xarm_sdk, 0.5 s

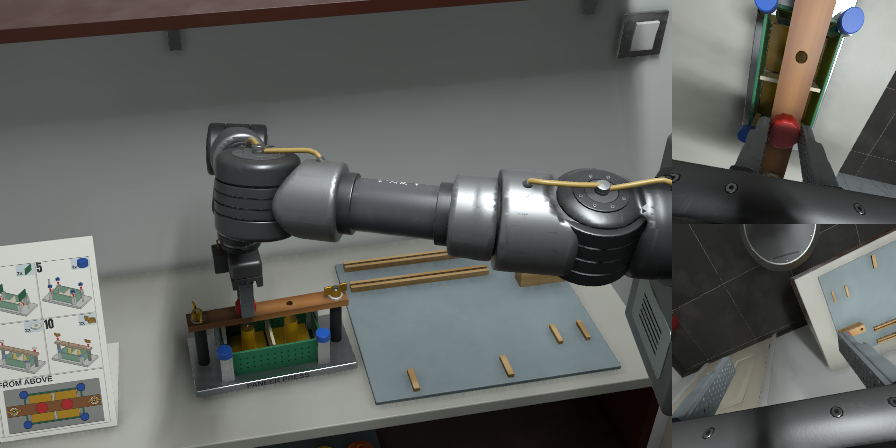R 382 -60 450, 0 0 -100, 0 100 0, 110. L 358 695 132, 0 1 -100, -97 -25 -1, 31. Base. Camera -712 527 1066, 81 2 -59, 1 -100 -1
right.set_servo_cartesian([381.7, -60.1, 450.5, -179.9, -0.1, -180.0])
right.set_gripper_position(850)
left.set_servo_cartesian([357.6, 694.8, 132.0, -179.7, 0.4, -75.6])
left.set_gripper_position(241)
base.move(0.0, 0.0, 0.0)

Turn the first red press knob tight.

right.set_servo_cartesian([381.4, -61.6, 450.4, -180.0, 0.0, -180.0])
left.set_servo_cartesian([357.4, 690.2, 132.6, -180.1, -0.1, -76.6])
left.set_gripper_position(357)
base.move(-0.1, 0.0, 0.0)
